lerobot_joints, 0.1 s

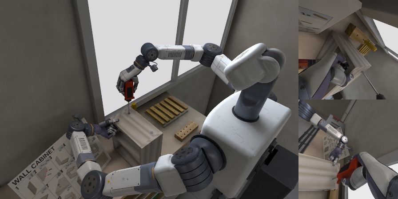R joints 97 22 -86 86 101 -57 -7, 570 55 413, 2 6 -100, 35 94 6, 36, tips 15 18 124, 20 69 125, 3 69 125, -13 63 121, -28 64 109. L joints 48 36 -47 63 119 -86 84, 568 132 249, -27 -94 20, -3 21 98, 11, tips 15 -32 124, 25 -58 125, 6 -57 125, -10 -43 56, -22 -41 51. Torso joints 914. Base. Camera -71 545 1031, 54 -55 -64, -69 -73 4
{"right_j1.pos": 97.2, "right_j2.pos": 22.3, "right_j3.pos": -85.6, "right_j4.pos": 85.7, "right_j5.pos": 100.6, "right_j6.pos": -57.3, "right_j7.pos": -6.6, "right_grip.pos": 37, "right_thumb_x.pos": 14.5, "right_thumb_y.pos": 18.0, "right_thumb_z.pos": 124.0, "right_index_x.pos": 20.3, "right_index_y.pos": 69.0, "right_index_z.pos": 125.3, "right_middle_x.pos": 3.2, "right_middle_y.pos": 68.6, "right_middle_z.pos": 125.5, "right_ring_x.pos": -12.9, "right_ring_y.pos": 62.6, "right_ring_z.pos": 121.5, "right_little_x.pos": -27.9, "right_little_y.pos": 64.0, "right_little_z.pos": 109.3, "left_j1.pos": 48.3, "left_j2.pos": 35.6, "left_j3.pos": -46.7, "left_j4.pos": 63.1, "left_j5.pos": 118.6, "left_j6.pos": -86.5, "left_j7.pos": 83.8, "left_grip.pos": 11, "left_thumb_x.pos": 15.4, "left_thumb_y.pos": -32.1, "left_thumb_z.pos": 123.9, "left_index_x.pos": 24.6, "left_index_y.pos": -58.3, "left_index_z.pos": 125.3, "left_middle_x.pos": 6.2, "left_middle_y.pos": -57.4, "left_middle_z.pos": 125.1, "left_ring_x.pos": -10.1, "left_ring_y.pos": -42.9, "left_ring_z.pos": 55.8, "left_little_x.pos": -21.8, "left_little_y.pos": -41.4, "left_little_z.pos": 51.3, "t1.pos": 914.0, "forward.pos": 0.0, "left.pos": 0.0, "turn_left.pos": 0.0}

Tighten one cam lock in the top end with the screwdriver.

{"right_j1.pos": 97.1, "right_j2.pos": 22.1, "right_j3.pos": -85.6, "right_j4.pos": 85.2, "right_j5.pos": 100.8, "right_j6.pos": -57.4, "right_j7.pos": -7.0, "right_grip.pos": 22, "right_thumb_x.pos": 14.8, "right_thumb_y.pos": 52.1, "right_thumb_z.pos": 113.9, "right_index_x.pos": 19.8, "right_index_y.pos": 47.7, "right_index_z.pos": 118.2, "right_middle_x.pos": 4.0, "right_middle_y.pos": 54.4, "right_middle_z.pos": 120.2, "right_ring_x.pos": -11.8, "right_ring_y.pos": 58.1, "right_ring_z.pos": 119.9, "right_little_x.pos": -27.9, "right_little_y.pos": 63.9, "right_little_z.pos": 109.3, "left_j1.pos": 48.0, "left_j2.pos": 35.3, "left_j3.pos": -46.9, "left_j4.pos": 62.1, "left_j5.pos": 118.2, "left_j6.pos": -86.6, "left_j7.pos": 82.7, "left_grip.pos": 0, "left_thumb_x.pos": 15.3, "left_thumb_y.pos": -70.3, "left_thumb_z.pos": 104.7, "left_index_x.pos": 21.2, "left_index_y.pos": -44.8, "left_index_z.pos": 120.2, "left_middle_x.pos": 5.8, "left_middle_y.pos": -51.5, "left_middle_z.pos": 122.8, "left_ring_x.pos": -10.2, "left_ring_y.pos": -43.2, "left_ring_z.pos": 55.6, "left_little_x.pos": -21.4, "left_little_y.pos": -41.4, "left_little_z.pos": 51.3, "t1.pos": 913.6, "forward.pos": 0.0, "left.pos": 0.2, "turn_left.pos": 0.0}
